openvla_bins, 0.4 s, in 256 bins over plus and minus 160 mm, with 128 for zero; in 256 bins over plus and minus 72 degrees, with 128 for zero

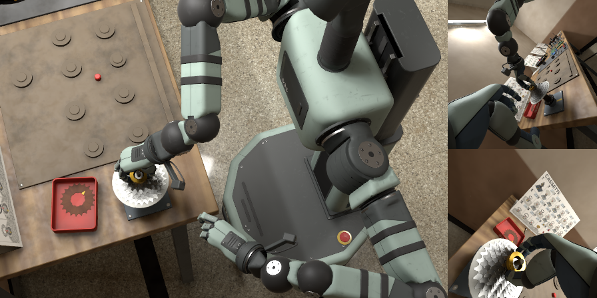R -191 57 1546, -2 37 93, -100 3 -3, 34, tips 13 14 105, 21 61 105, 5 62 105, -9 36 47. L -23 174 1462, -39 5 92, 69 68 25, 38, tips 13 -5 96, 13 -75 97, 5 -36 62, -8 -34 56. Base. Camera 2453, 1 -37 -93

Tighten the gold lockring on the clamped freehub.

128 128 128 128 128 127 125 128 123 128 128 132 128 128 132 128 128 128 128 128 128 128 128 128 128 120 128 128 128 128 128 128 128 128 128 128 128 128 128 128 128
